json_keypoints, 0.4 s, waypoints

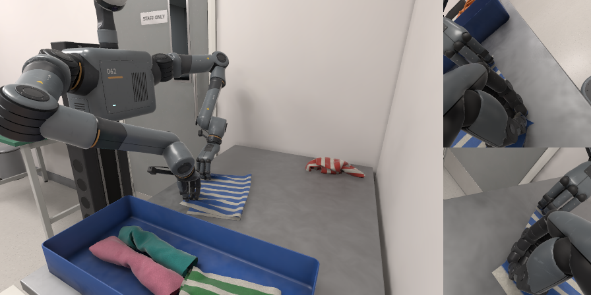R 388 -32 814, 0 3 -100, -36 93 2, 0, tips 18 44 119, 24 56 122, 6 59 123, -14 58 121. L 339 157 815, 1 -2 -100, -9 100 -2, 1, tips 17 -42 120, 24 -57 123, 6 -61 123, -14 -59 121. Base. Camera 855 -632 1260, -46 83 -32, 88 48 0
{"right": {"points": [388.1, -34.7, 934.3, 391.3, -41.0, 814.1, 384.0, -22.3, 814.6], "thumb": [18.1, 44.2, 119.3], "index": [24.4, 56.3, 122.3], "middle": [5.6, 58.8, 122.7], "ring": [-13.5, 57.8, 121.1]}, "left": {"points": [338.2, 159.6, 935.0, 338.1, 167.0, 814.8, 339.9, 146.5, 815.3], "thumb": [17.4, -42.3, 120.0], "index": [24.5, -57.5, 122.8], "middle": [5.6, -61.2, 123.4], "ring": [-13.6, -58.6, 121.0]}, "base": [0.0, 0.0, 0.000]}

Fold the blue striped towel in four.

{"right": {"points": [387.7, -32.4, 931.3, 390.7, -39.1, 811.1, 383.3, -20.1, 811.6], "thumb": [19.1, 54.3, 116.0], "index": [23.3, 48.2, 120.4], "middle": [5.6, 54.8, 121.7], "ring": [-13.4, 54.3, 121.0]}, "left": {"points": [339.5, 156.9, 933.9, 339.3, 164.1, 813.7, 341.1, 144.2, 814.2], "thumb": [19.3, -54.5, 115.0], "index": [23.4, -48.1, 120.1], "middle": [5.6, -56.2, 122.4], "ring": [-13.6, -56.2, 121.0]}, "base": [-0.2, 0.0, 0.000]}
